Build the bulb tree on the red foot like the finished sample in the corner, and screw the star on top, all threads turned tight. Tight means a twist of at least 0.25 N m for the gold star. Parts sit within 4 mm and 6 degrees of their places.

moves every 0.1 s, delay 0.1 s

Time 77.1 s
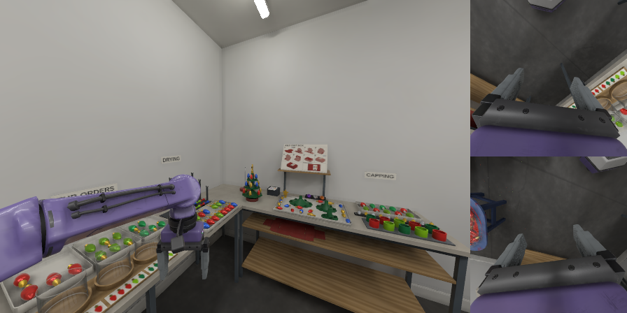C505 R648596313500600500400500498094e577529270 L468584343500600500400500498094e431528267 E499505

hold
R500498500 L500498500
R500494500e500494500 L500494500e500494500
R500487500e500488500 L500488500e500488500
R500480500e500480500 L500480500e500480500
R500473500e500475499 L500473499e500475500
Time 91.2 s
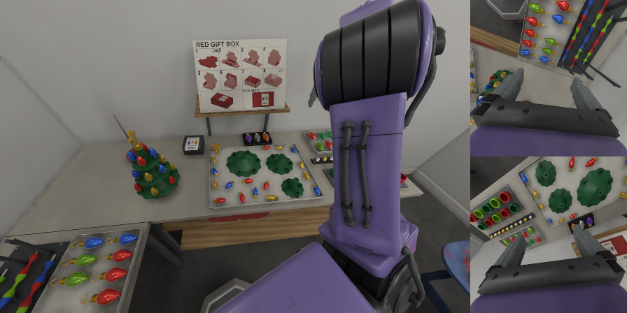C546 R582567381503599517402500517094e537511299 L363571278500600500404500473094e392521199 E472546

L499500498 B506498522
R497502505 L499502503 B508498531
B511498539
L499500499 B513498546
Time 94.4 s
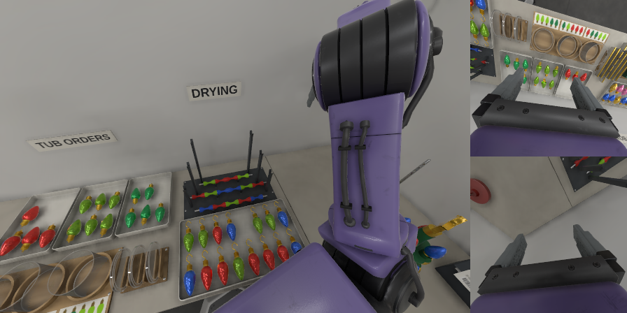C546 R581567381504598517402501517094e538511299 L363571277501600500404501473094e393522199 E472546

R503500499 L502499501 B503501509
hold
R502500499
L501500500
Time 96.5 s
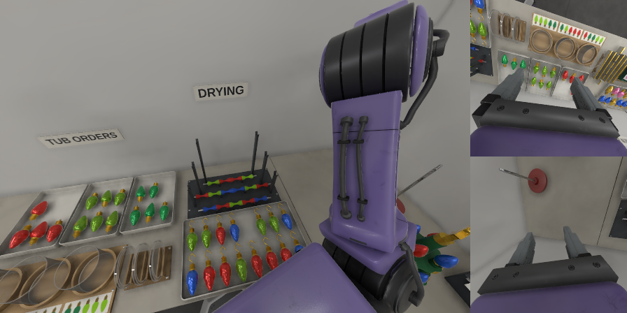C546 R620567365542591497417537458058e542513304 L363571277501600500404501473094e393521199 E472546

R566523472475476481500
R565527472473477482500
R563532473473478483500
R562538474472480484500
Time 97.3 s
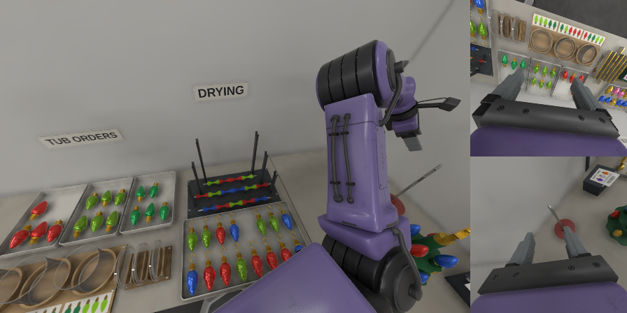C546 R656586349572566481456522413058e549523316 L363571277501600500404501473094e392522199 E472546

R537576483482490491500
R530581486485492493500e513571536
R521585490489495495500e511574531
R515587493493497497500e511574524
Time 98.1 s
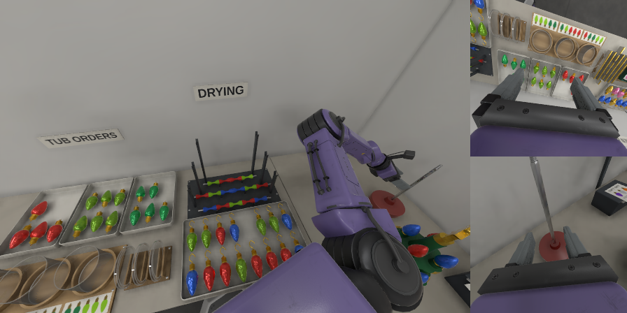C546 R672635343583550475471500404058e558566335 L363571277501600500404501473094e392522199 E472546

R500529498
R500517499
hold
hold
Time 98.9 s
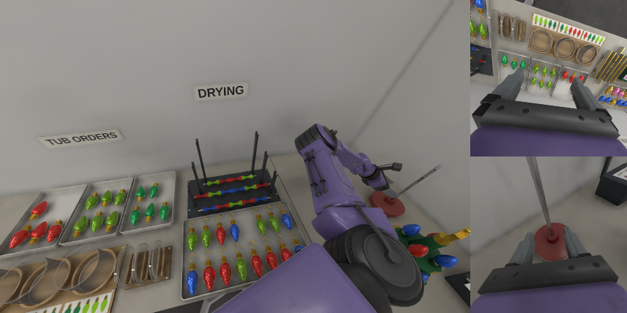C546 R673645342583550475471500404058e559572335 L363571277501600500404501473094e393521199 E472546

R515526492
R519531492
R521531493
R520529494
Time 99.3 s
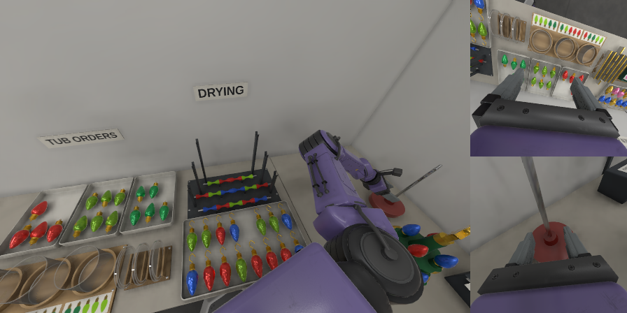C546 R678653340583550474471499404058e565579334 L363571277501600500404501473094e392522199 E472546

R517524495
R513518496
R509513497
R505508498
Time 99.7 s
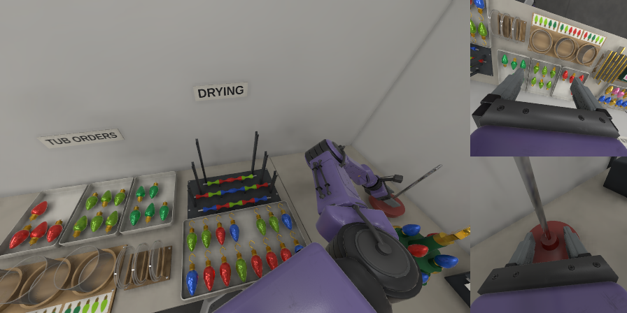C546 R682660338583550475471499404058e571585332 L363571277501600500404501473094e392522199 E472546

hold
R501502500
hold
R500500500500499500493
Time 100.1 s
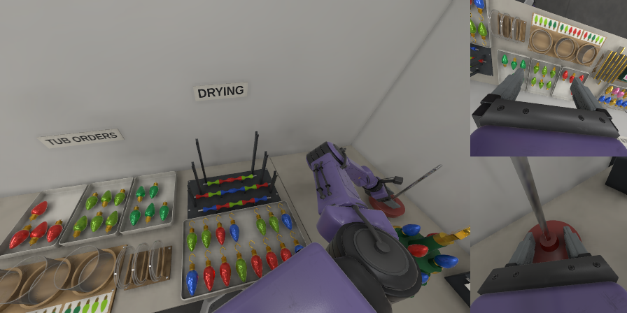C546 R683661338583550475471499404058e572586332 L363571277501600500404501473094e392522199 E472546

hold
R500500500500500500493
hold
R500500500500500500493
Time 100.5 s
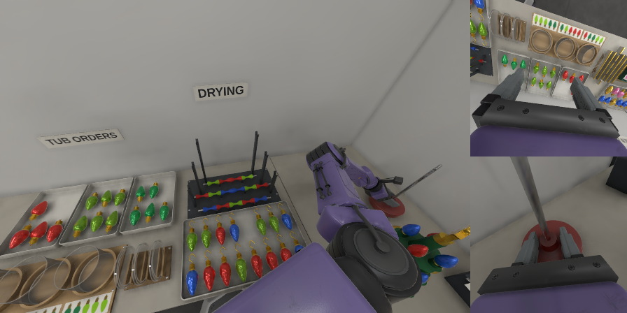C546 R683661338583550475472499404044e571586332 L363571277501600500404501473094e392522199 E472546

hold
R500500499500500500493
hold
hold
R500500499500500500504e504495500
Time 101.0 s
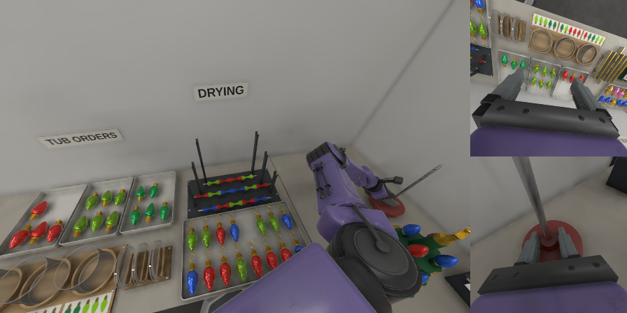C546 R683661338583550475472499404038e571586332 L363571277501600500404500473094e392521199 E472546

Re510490500
Re513484499
Re516481498
Re521477496
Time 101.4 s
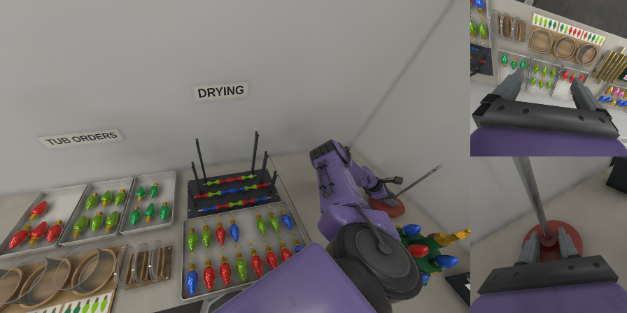C546 R683661338583550475472499404038e573584332 L363571277501600500404501473094e393521199 E472546

Re523476494
Re527476492
Re527476490
Re530477487 Le500501500
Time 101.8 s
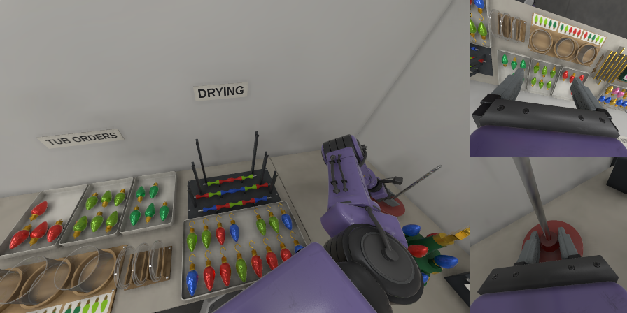C546 R683661338583550476472499404038e581576330 L363571277501600500404500473094e392522199 E472546

R498496499e525477488
R494489499
R482480498500499500500
R465468498500497500500
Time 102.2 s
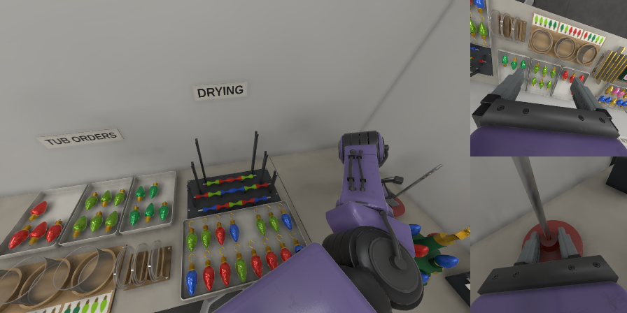C546 R681660338582551475472499404038e585568327 L363570277500600500404500473094e391521199 E472546

R447462497500495499500
R433459496500493499500
R426463494500492498500e422465511
R423468493500491498500
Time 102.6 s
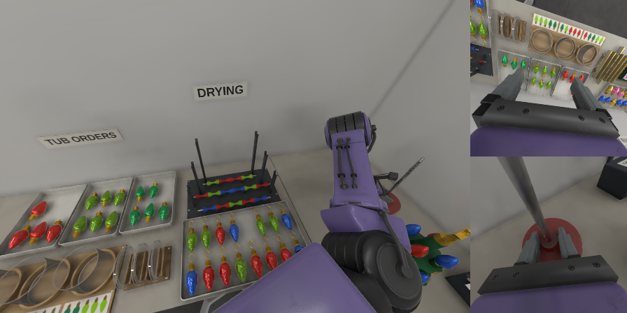C546 R664650337584552482479500402038e567556332 L363570277500600500404500473094e392521199 E472546

R423474491500491498500
R422478491499490498500
R421481490499489498500
R420482490500489499500e421487477
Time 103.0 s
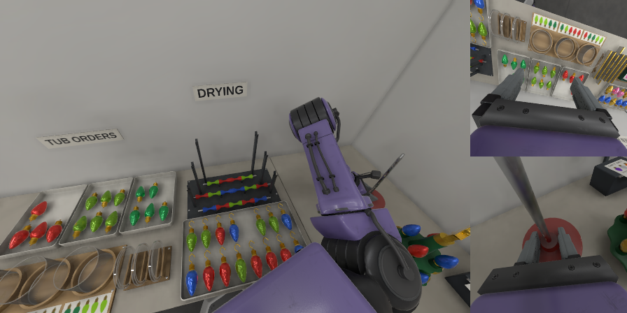C546 R640644336585551491489500401038e541550331 L363571277500600500404500473094e392521199 E472546

R422484490500489499500e426485470
R425485490500489499500e437483466
R435488491500490498500e447485466
R447490492500492498500e460487470
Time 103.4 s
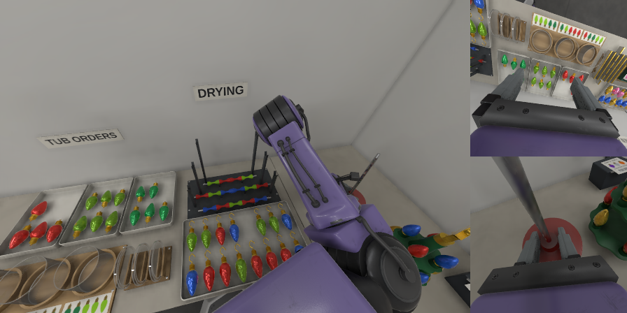C546 R617641333586551501501500400038e520545322 L363571277500600500404500473094e392522199 E472546

R456492493500493498500e471487474
R458493494500494499500e485482478
R451493493500493499500e494473478
R439492492500491499500e503464476
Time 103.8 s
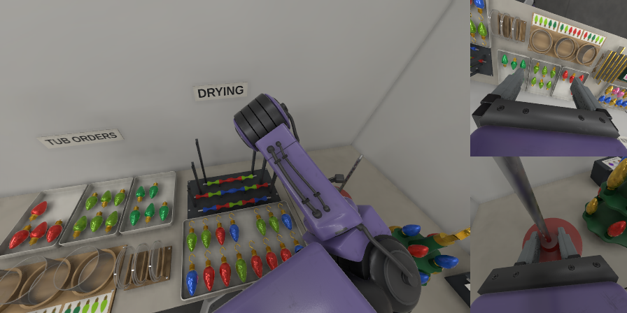C546 R603639331586551507508500400038e514540314 L363571277500600500404500473094e392522199 E472546

R429491490500490499500e509461476
R422490490500489499500e514463478
R420490489500489499504e510470479
R419494488500489500504e507478483
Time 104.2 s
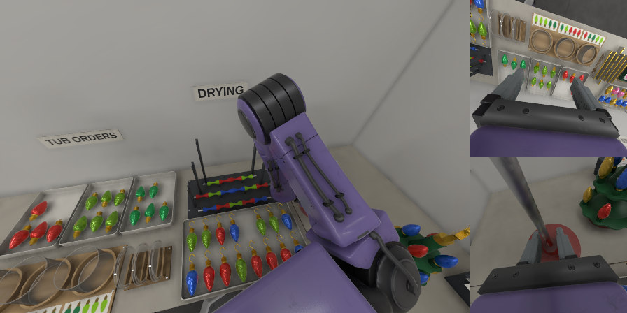C546 R582637329585550516519500402031e516528308 L363571277501600500404500473094e393522199 E472546

R430497490500490500500e503487488
R453499493499494500493e501493493
Re501497497
R490501498499499500493
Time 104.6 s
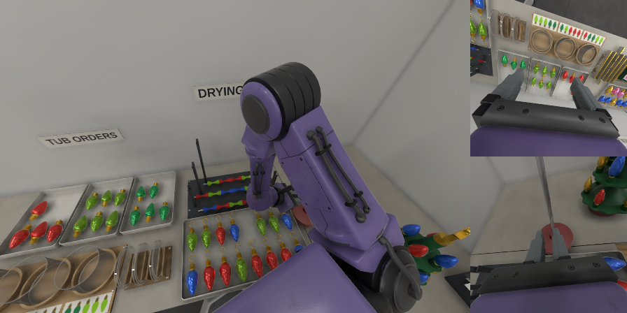C546 R565636327584550523527500404019e517525304 L363571277501600500404501473094e393522199 E472546

hold
R499501500500500501496
hold
R500500500500500500497
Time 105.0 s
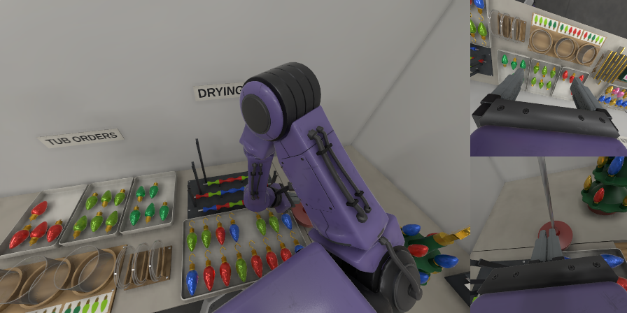C546 R564636327583550523527500404006e517525304 L363571277501600500404501473094e392522199 E472546

R500500500500500500500
R500500500500500500540
R500500500500500500540
R500500500500500500540
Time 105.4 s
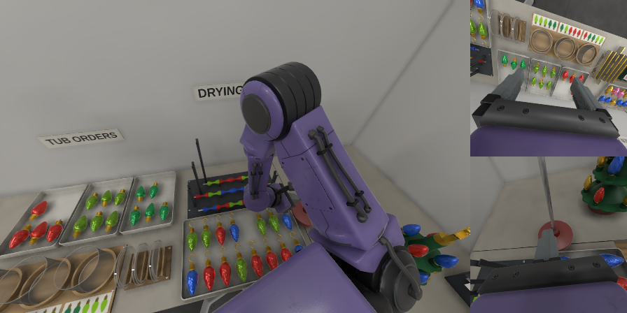C546 R564636327583550523527500404012e517525304 L363571277501600500404501473094e392522199 E472546

R500500500500500500523
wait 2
R501500500
R505502500500501499500
R510506501501502498500
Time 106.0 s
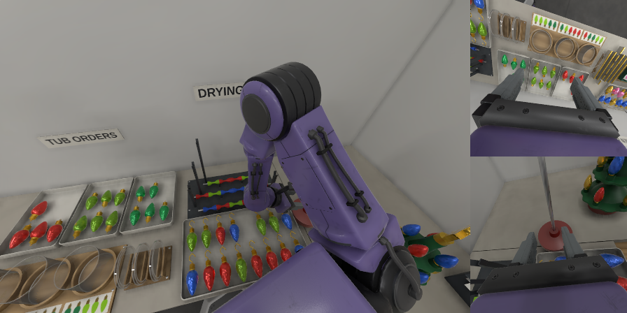C546 R564636327583550523527500404050e517525304 L363571277501600500404501473094e392522199 E472546

R518511502501504496500
R525515504501506494500
R531517504502508493500
R534517505502508492500
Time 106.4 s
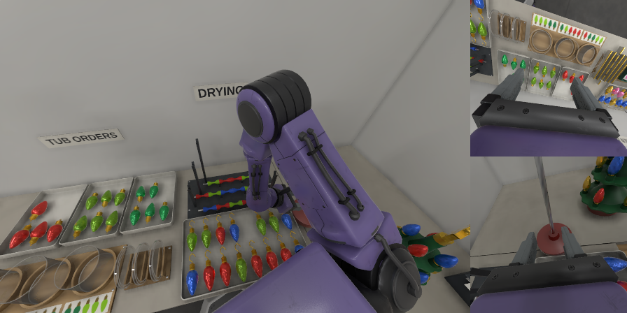C546 R569639327586546520523499403050e515532309 L363571277501600500404501473094e393522199 E472546

R536517504502508492500e499534525
R536515504502507493500
R535514504
R532511504
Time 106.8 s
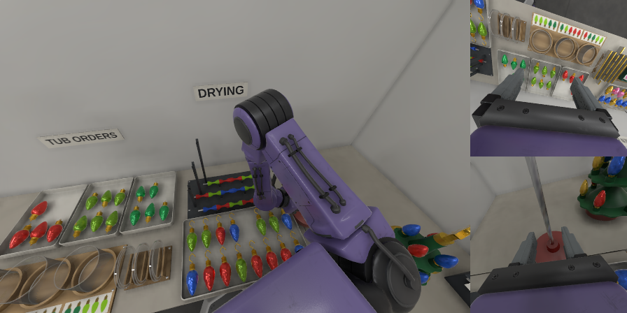C546 R580645329591539513514500401050e514542316 L363571277501600500404501473094e392522199 E472546

R526508503500501499500
R519505502
R512503501
hold
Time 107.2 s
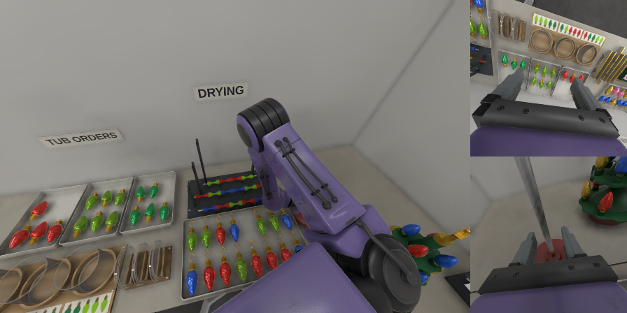C546 R588647330592537512513500401050e516546319 L363571277501600500404501473094e392522199 E472546

hold
R501500500
hold
R500500500500500500460
R500500500500500500460
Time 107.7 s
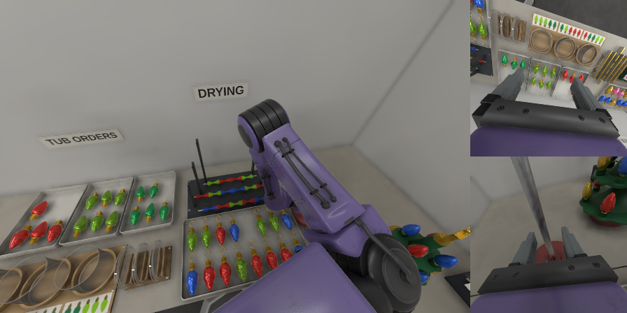C546 R589647330592537512513500401050e516546320 L363571277501600500404501473094e392522199 E472546

R500500500500500500461
hold
hold
hold
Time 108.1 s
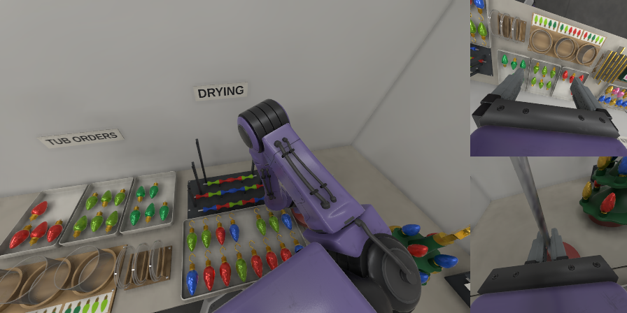C546 R589647330592537512513500401014e516546320 L363571277501600500404501473094e392522199 E472546

R500499500
R500496500
R501490500
R501481501
R502471500e508471489
R500463500e510466485
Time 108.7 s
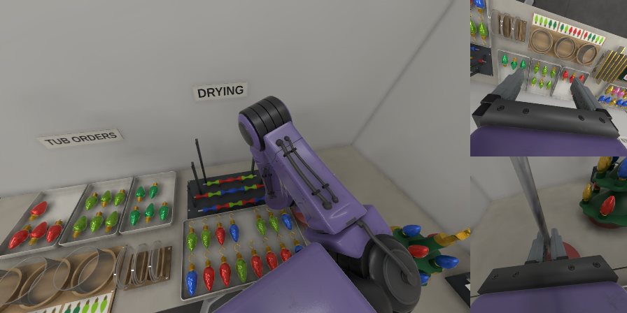C546 R589644330592538512513500401014e516542317 L363571277500600500404500473094e392521198 E472546

R501461499
R501464499
R501469499
R501475499
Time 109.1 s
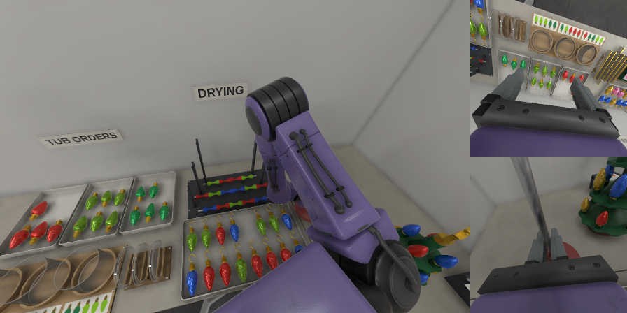C546 R590633330592538512513500401014e519531313 L363571277500600500404500473094e392522199 E472546

R500481500
R500487500
R499491500
hold
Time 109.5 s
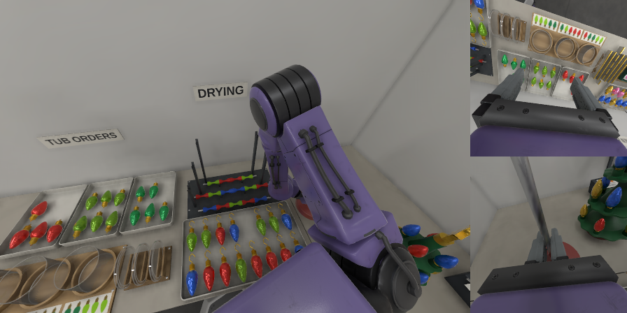C546 R590629330592538511512500401014e520528310 L363571277500600500404500473094e392522199 E472546

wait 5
R499497498
hold
hold
hold
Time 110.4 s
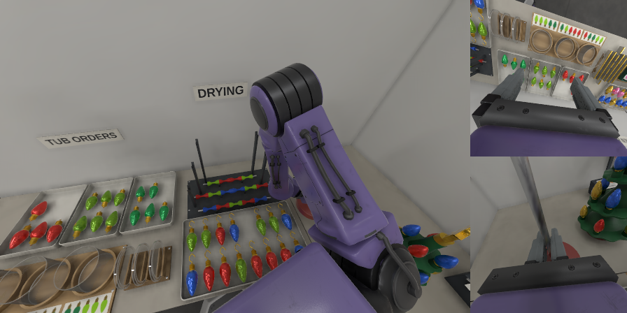C546 R590629330592538512513500401014e520527309 L363571277500600500404500473094e392522199 E472546

R496497499
R492496499
R484494498
R476492497e497493489
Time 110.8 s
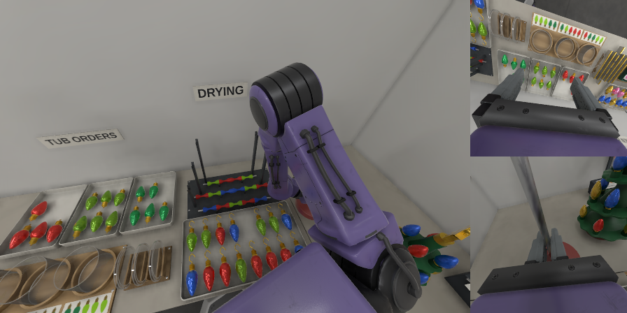C546 R588628329592538511512500401014e520527308 L363571277500600500404500473094e392522199 E472546

R466491495e495491485
R459489494e493490481
R453489494501499500500e495489482
R450488493e500490485
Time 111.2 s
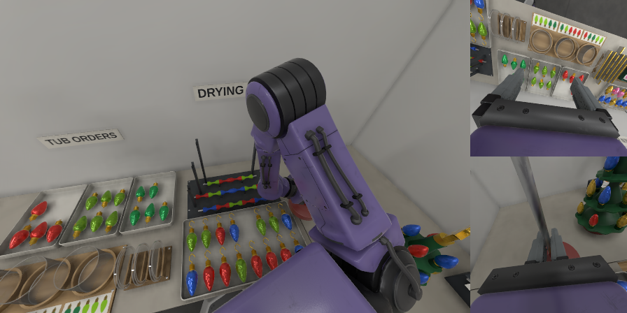C546 R577626328592537512513500401014e518524304 L363571277500600500404500473094e392522199 E472546

R449489492500498500500e500490487
R448490492500497500500e502492491
R448491491500496500500e501494492
R448492490500495500500e498496492
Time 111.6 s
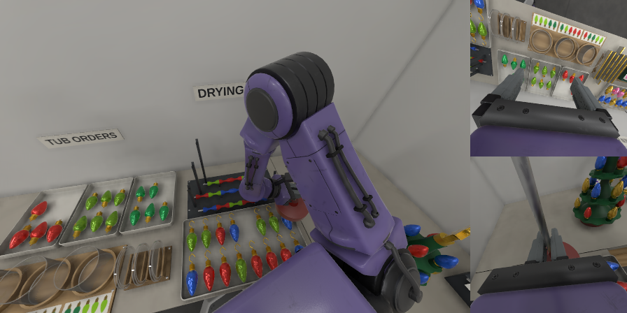C546 R564624326592537514515500401014e518521301 L363571277500600500404500473094e392522199 E472546

R448492489500494500500e498498495
R449493487500493500500e495500495
R452495487500493500500e495502498
R458497487500494500500e495505501
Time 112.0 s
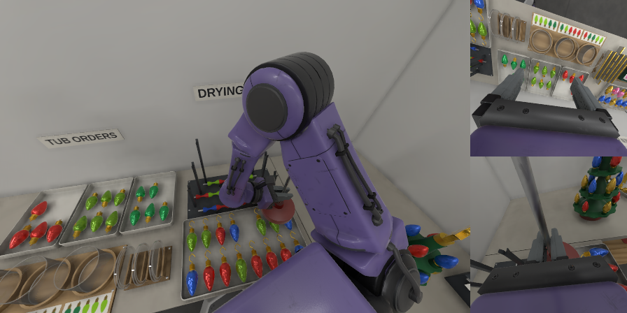C546 R546622323590537520522500402014e517521299 L363571277500600500404500473094e392522199 E472546

R466498489e495505501
R475499491501497500500
R484499494
R491498496
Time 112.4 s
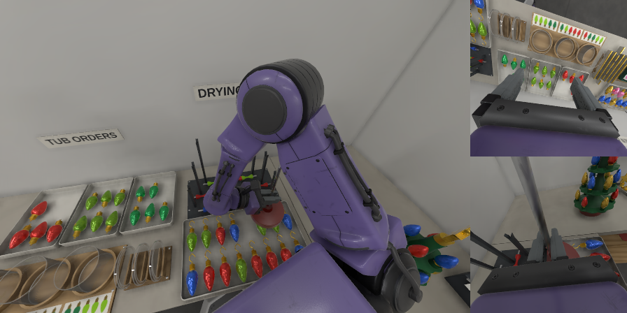C546 R537622320590537524526500403014e515522299 L363571277501600500404500473094e392522199 E472546

R495498497
hold
hold
hold
hold
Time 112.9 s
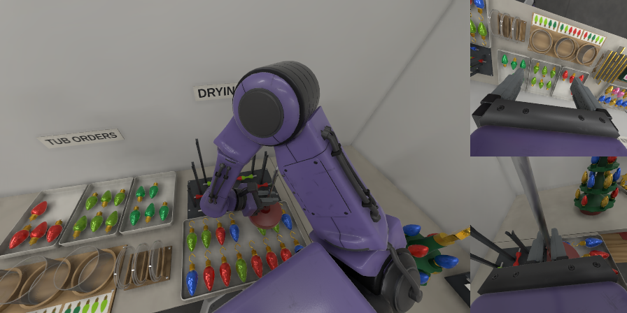C546 R536622320589537525526500404014e514522298 L363571277501600500404500473094e392522199 E472546

B495500494
B487500485
B477501472
L503497497 B468501461
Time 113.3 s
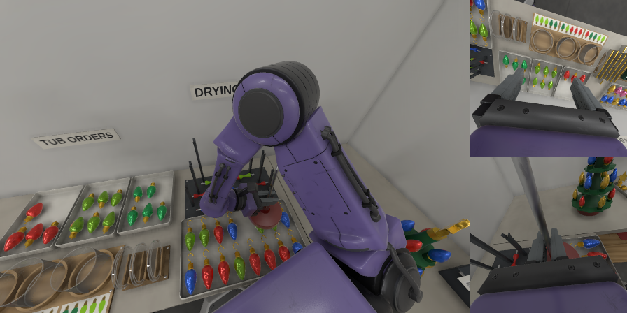C546 R537622319590537524526500403014e515522297 L363571277501600500404501473094e393521198 E472546

L504497497 B459502451
R502497497 L503498498 B451502443
R501497497 B444503434
B438504428
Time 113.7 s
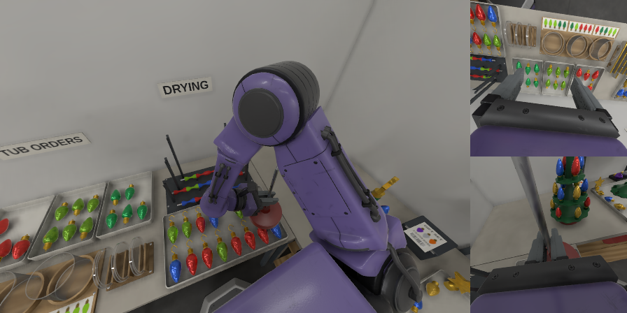C546 R536622319590537524526500403014e515522298 L363571277501600500404501473094e393521198 E472546

R501497497 L501499498 B434505422
B431505419
B430505418
R499497499500501500500 L499500499 B430505418
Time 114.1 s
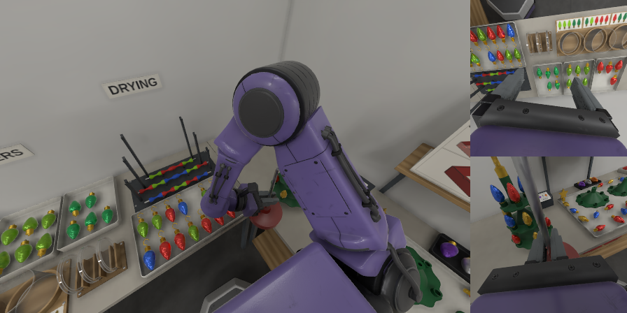C546 R537622319589537524526500404014e514522298 L363571278500600500404500473094e392521199 E472546

B431505419
R498497499 B433505421
B437505426
B442504433
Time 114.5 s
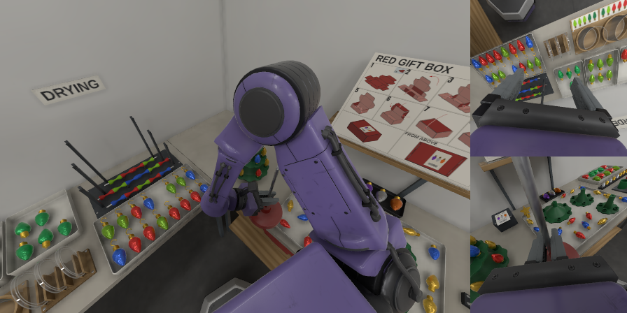C546 R537622320590537524525500403014e514522299 L363571278500600500404500473094e392521200 E472546

B449503442
L497501498 B456503450
R496498500 B465502459
R497498501500499500500 B474502470
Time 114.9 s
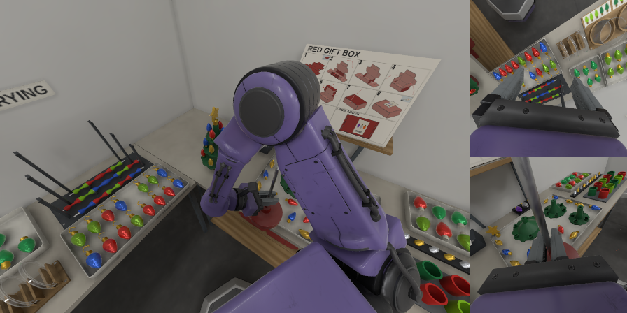C546 R537622320590537524525500403014e512522301 L363571278500600500404500473094e392521200 E472546

R497498501 L498501500 B484501483
B493501492
R496498501 L497502499
hold
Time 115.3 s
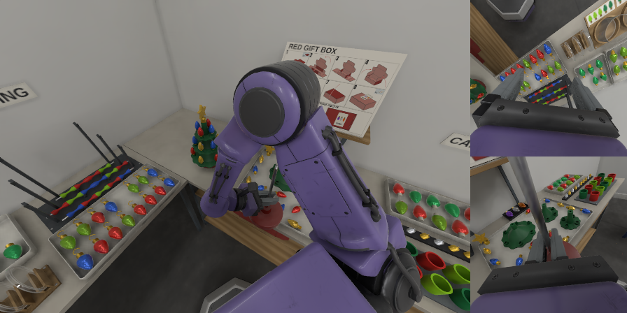C546 R536622320589538524526500404014e514522299 L363571278500600500404500473094e392521199 E472546

hold
hold
hold
hold
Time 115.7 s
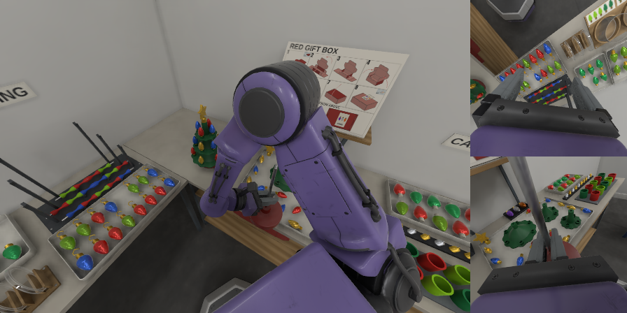C546 R536622320589538524526500404014e514522298 L363571277500600500404500473094e392522199 E472546

hold
hold
R496498502e501502504 B500500500
R493498506e503504508
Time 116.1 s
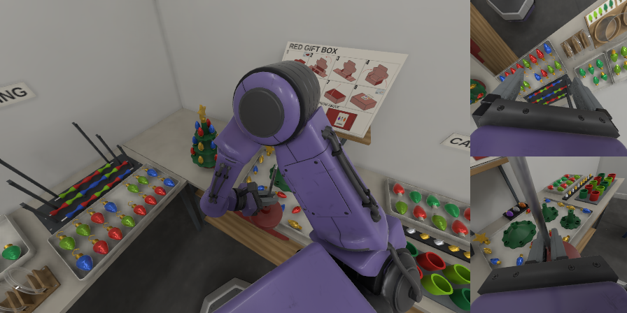C546 R536622320589537524526500404014e515522298 L363571277501600500404501473094e393521199 E472546

R486499513500499500500e504508514
R479500520e501511514
R471501529500497500500
R465502536500495500500
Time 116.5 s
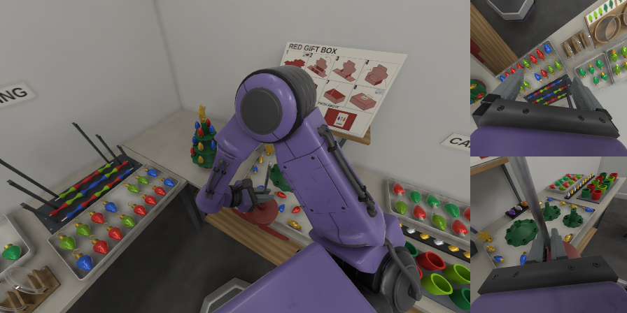C546 R531622325589537525527500404014e515525302 L363571277500600500404500473094e392522199 E472546

R462503540500492500500
R460504542500489500500e488520509
R459505543500486500500e490520510
R459506543500484500500
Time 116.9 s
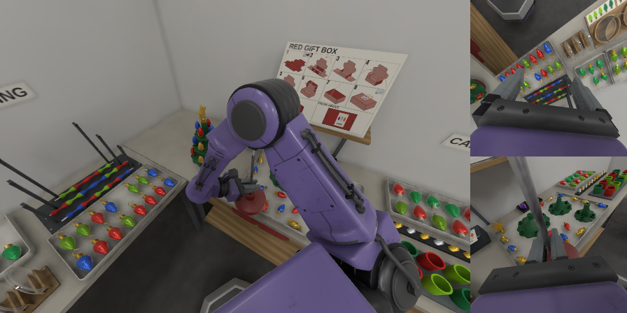C546 R519624338587537533536500407014e511531305 L363571277501600500404500473094e393522199 E472546

R460506542500481500500
R462507540501479500500
R463507537501477501500e497516510
R465508534501476501500
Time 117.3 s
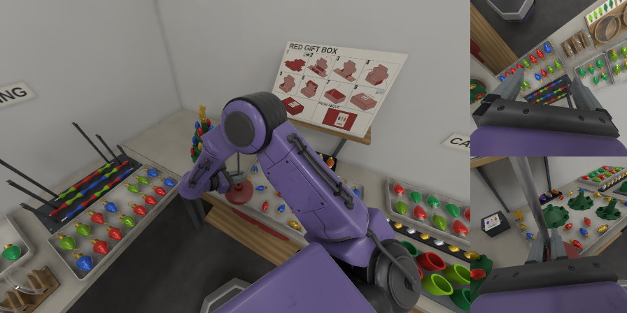C546 R508627351579537550554500416014e509537308 L363571277501600500404500473094e393522199 E472546

R467509532500475501500
R470510530500474500500
R472511527500474500500
R473512524500474500500
